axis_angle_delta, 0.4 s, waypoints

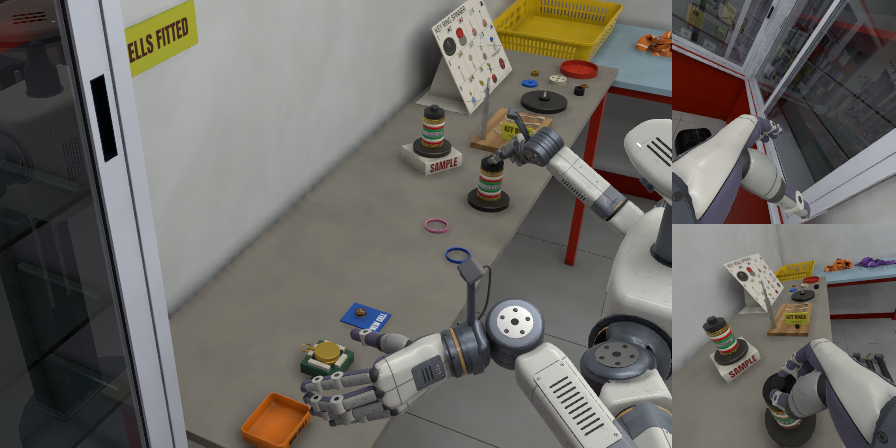R 552 -657 135, 72 -5 -69, -6 -100 1, 8, tips 17 32 124, 17 64 126, 6 46 62, -10 43 56, -22 42 51. L 379 483 432, 95 -1 -32, -1 -100 0, 96, tips 15 12 123, 21 -106 124, 4 -106 125, -13 -107 122, -28 -104 102. Base. Camera 6 1139 1127, 41 -73 -54, -87 -49 -1

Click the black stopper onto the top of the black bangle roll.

right position: -0.1 0.1 0.1; rotation: -0.24 -0.74 0.63 0.3; gripper: 1.2; thumb: 0.0 -0.4 0.0; index: 0.0 0.3 0.0; middle: 0.0 0.0 0.0; ring: 0.0 -0.1 0.0; little: 0.0 0.0 0.0
left position: 0.0 0.1 0.0
base: 0.0 0.0 0.0
